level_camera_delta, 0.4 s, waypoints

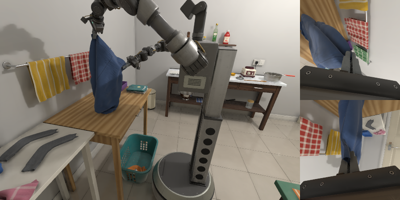R -211 260 1182, -75 36 -56, 66 35 -67, 3. L -368 33 1048, -43 73 53, -46 -68 57, 3. Base. Camera 714, 1 42 91, 100 -2 0

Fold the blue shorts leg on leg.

R471458546532508502497 L482507493502477502497 B500500500
